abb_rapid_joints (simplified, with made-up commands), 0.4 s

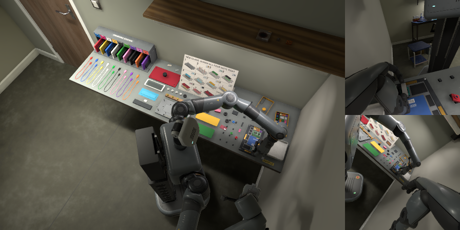R joints 95 141 -61 124 -44 92 144, 276 -317 1179, -4 -24 -97, 65 73 -21, 96, tips 17 -13 122, 29 106 123, 6 107 125, -18 107 121. L joints 87 25 -87 60 136 -88 -66, 514 0 839, -34 28 -90, 51 86 7, 14, tips 17 -24 108, 26 -66 109, 6 -44 67, -13 -42 60. Torso joints 576. Base. Camera 14 -427 2304, 2 48 -88, 98 -20 -8
T_ROB_R: MoveAbsJ [95.4,141.2,-61.5,124.3,-44.3,91.6,143.9], v10, fine, tool0;
T_ROB_R: g_MoveTo 96.0;
T_ROB_R: Set_thumb [16.9,-12.7,121.9];
T_ROB_R: Set_index [29.1,106.0,123.5];
T_ROB_R: Set_middle [5.6,107.0,124.6];
T_ROB_R: Set_ring [-18.0,106.8,121.1];
T_ROB_L: MoveAbsJ [86.6,25.0,-87.1,59.9,135.8,-87.6,-65.7], v10, fine, tool0;
T_ROB_L: g_MoveTo 14.3;
T_ROB_L: Set_thumb [17.2,-24.1,108.2];
T_ROB_L: Set_index [25.7,-66.1,109.1];
T_ROB_L: Set_middle [5.6,-43.7,67.2];
T_ROB_L: Set_ring [-13.4,-41.5,59.8];
Set_torso [576.4];
Set_base [0.0,0.0,0.0];

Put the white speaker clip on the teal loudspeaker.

T_ROB_R: Set_thumb [16.8,-12.7,121.9];
T_ROB_R: Set_index [29.1,105.9,123.5];
T_ROB_L: MoveAbsJ [86.4,24.9,-87.2,60.0,135.1,-87.1,-66.3], v20, fine, tool0;
T_ROB_L: g_MoveTo 10.9;
T_ROB_L: Set_thumb [17.8,-25.4,107.1];
T_ROB_L: Set_index [25.7,-62.2,107.4];
T_ROB_L: Set_middle [5.6,-43.5,68.3];
T_ROB_L: Set_ring [-13.4,-41.7,61.1];
